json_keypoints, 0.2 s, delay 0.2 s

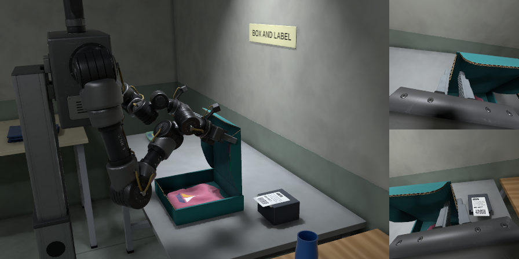R 533 -129 300, 85 17 -50, 20 -98 0, 16. L 531 152 300, 86 -14 -50, -16 -99 0, 21. Base. Camera -38 -1381 781, 31 90 -30, 94 -34 -4
{"right": {"points": [431.2, -150.1, 359.0, 529.8, -111.4, 299.6, 537.1, -147.1, 299.7]}, "left": {"points": [428.7, 168.6, 359.5, 528.2, 131.7, 299.9, 534.8, 171.8, 300.0]}, "base": [0.0, 0.0, 0.000]}

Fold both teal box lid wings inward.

{"right": {"points": [431.9, -146.8, 359.5, 524.1, -91.2, 300.2, 539.4, -141.8, 300.2]}, "left": {"points": [427.2, 165.9, 360.1, 521.5, 113.1, 301.6, 535.4, 164.2, 301.7]}}
